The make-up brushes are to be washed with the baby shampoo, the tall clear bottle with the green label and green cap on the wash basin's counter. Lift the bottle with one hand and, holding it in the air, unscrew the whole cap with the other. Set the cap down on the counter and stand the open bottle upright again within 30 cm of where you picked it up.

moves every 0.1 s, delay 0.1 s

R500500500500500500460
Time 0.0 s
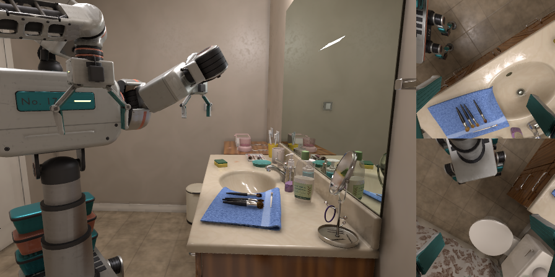C509 R427521408500600500575500566144e373469344 L486522555500600500575500567144e503468473

R500500500500506500460 L503500499501501501500
R500500500500516500460 L508500497503502502497
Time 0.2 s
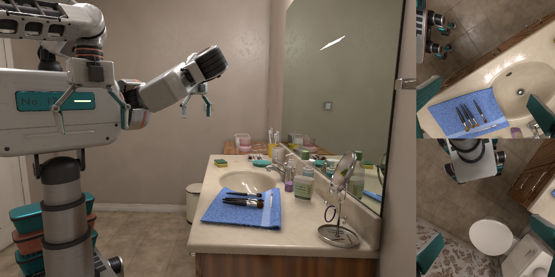C509 R427521408500600500575500566144e373469344 L486522555500600500575500567144e503468473

R500500500500532500460 L517499494507504503500
R500500500500548500460 L526499490511506505496
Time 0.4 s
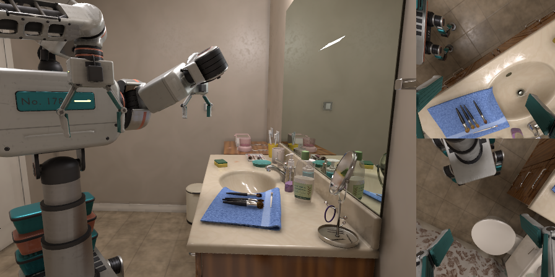C509 R427521408500600500580500559106e373469344 L487522554499600502575500566141e504469472

R500500500500559500466e505510499 L534498488515508507500
R500500500500565500500 L542498485517510509497
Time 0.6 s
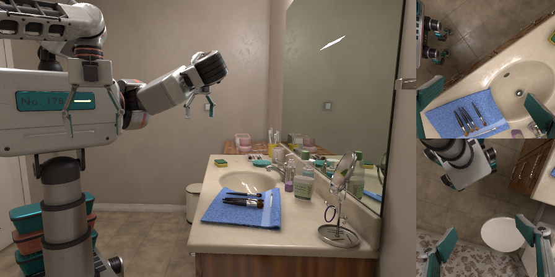C509 R427521408500600500593500536104e373470344 L491522553496600508578498563137e503473468

R500500500500567500500 L546498484519511510500
R501500500500568500500e507514499 L548499483520512510497
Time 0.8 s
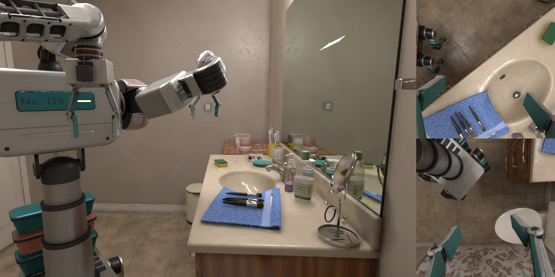C509 R427521408500600500600500501078e374472344 L497521551492598518581496558134e503482461

R500501500500568500500 L549499482520512510500
R500500500500568500500 L550499482520513510497
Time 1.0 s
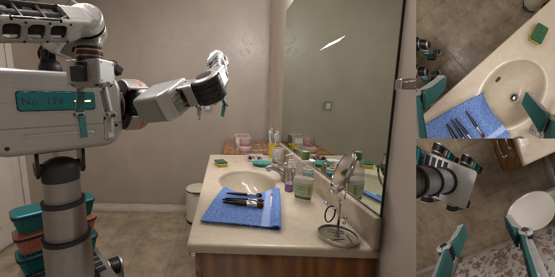C509 R427521408500600500594500465070e375473344 L505521548488595530585495553132e501491454

R500500500500567500500e507515500 L550499481520513510500
R500500500500567500500 L551501479519514509497
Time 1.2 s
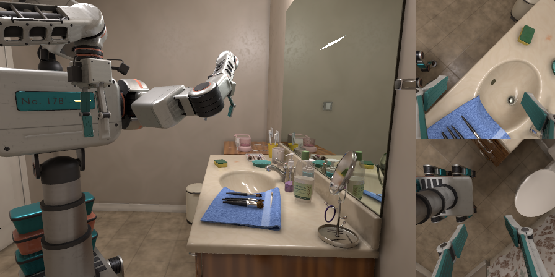C509 R427521408500600500574500433070e376476344 L513521545484590541589495546129e499501450

R500500500500567500500 L552503476519515508500
R500500500500568500500e508517501 L553506473518517507500
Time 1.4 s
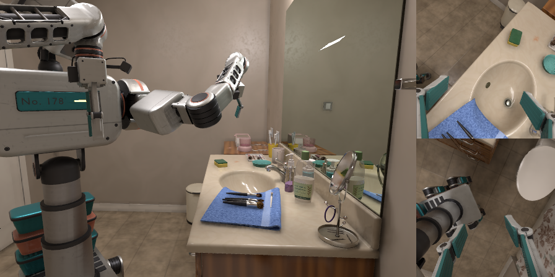C509 R427521408500600500545500411070e377478344 L521521542483584551592495539126e497509447

R500500500500568500500 L554509470517518506500
R500501500500568500500 L554512467515520505497
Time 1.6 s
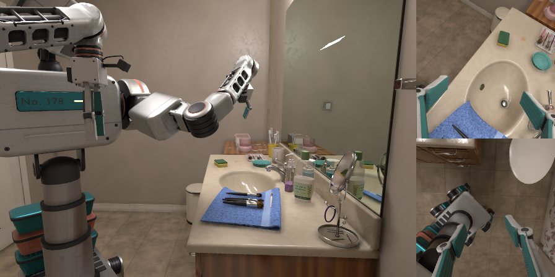C509 R427521408500600500510500400070e378481344 L530521538485578561595496530126e495516445

R500500500500568500500e505511501 L555515463513521504500
R500500500500567500500e503506501 L554518460511523504500
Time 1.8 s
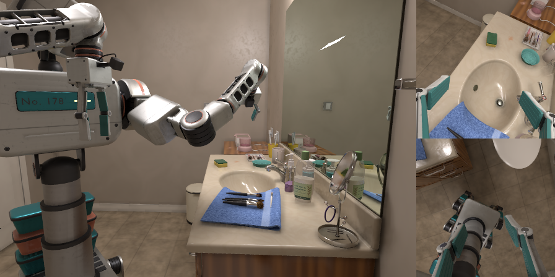C509 R427521408500600500473500404070e379484344 L538523533489572569598497519123e493523444

R500500500500555500500 L543516466508519503500e488533501
R500501500500535501500 L527511478505513501500e495531509
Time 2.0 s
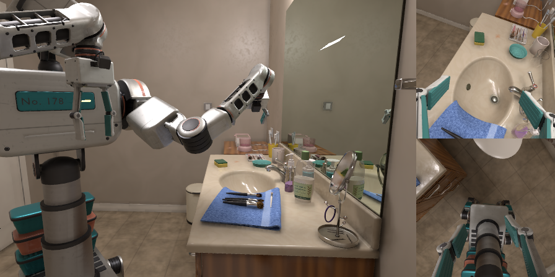C509 R427521408501600500440501420070e380485344 L547526526496567574600498507123e490528443

L512505491502506500500e503528517
R500500501 Le507525522
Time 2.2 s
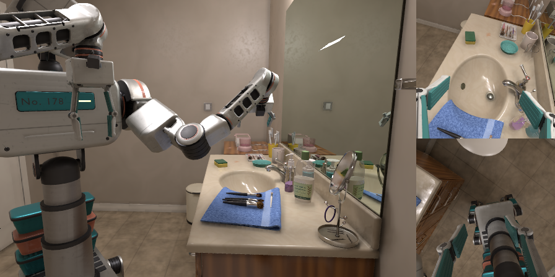C509 R427521408500600500426500433070e380486344 L551528523500565576600499500123e489534444

R500500501500504500500 L505503496500503500500e507523522
R500500500500512500500e498495500 L518510483501509500500e501524517
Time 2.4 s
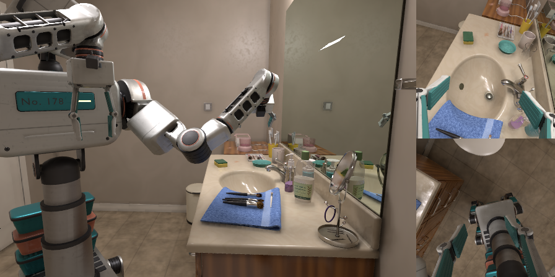C509 R427521408500600500424500435070e381486344 L552528523501565576600499499123e490538447

R500500500500519500500 L533518469503517500500
R500500499500517500500 L542525458503522500500
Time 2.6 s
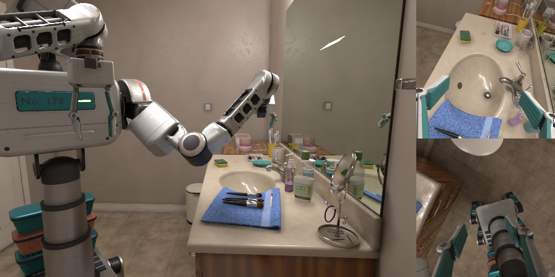C509 R427521408500600500420500440070e381486344 L554530520505564577600499494123e490541450

L545529453502525500500
L545531451501526500500e487522503
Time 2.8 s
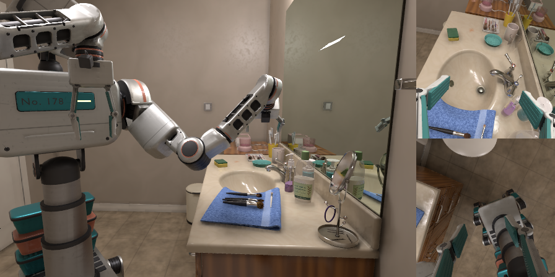C509 R427521408500600500414500448070e380485344 L561533513514562577598500482123e489546452

L545532450500527500500
L544531450500527500500
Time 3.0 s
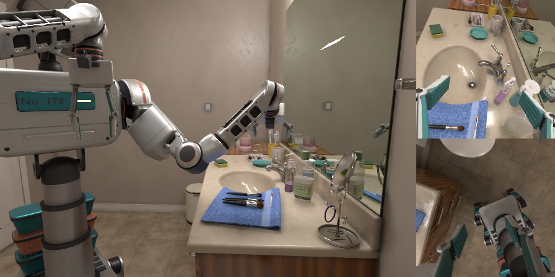C509 R427521408500600500414500450070e380485344 L568538506524562575595500469123e487549453

L543531451500526499500
L540528455500524499500
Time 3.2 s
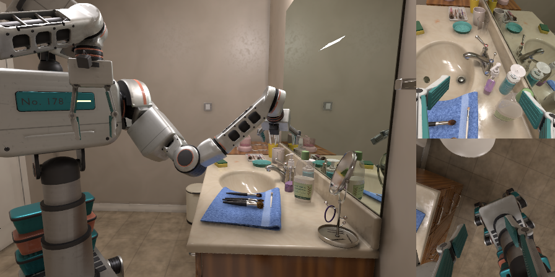C509 R427521408500600500414500450070e380485344 L575543498535562571590501455123e485552453

L534524461500521499500
L526518470499516499500
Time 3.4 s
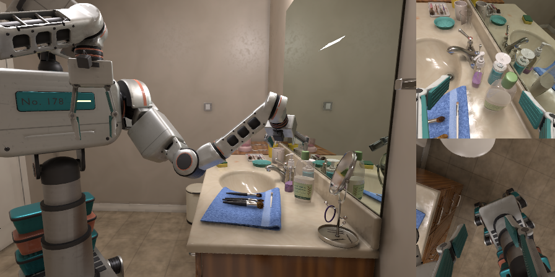C509 R427521408500600500414500450070e380485344 L582548491543561566583501444123e485555455

L518512479499511499500
L511507488499507499500
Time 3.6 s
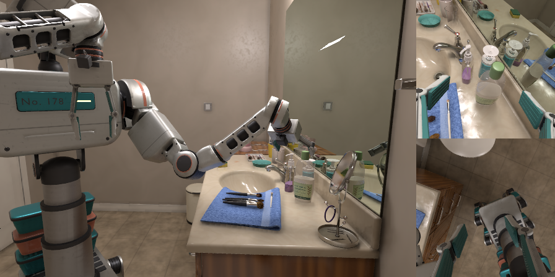C509 R427521408500600500414500450070e380485344 L586551486549562562578501438123e484557457

hold
hold
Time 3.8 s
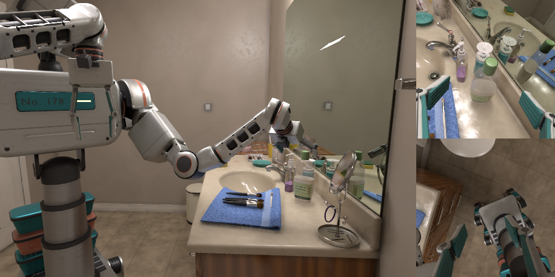C509 R427521408500600500414500450070e380485344 L588552484551562560576500435123e484557457

hold
hold
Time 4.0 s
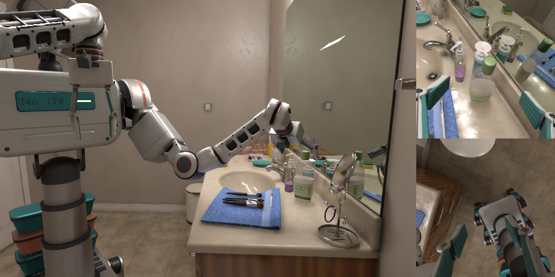C509 R427521408500600500414500450070e380485344 L588552484552562559575500434123e484558457

L502506503501500499500
L506514506502499499500
L511527512504499497500
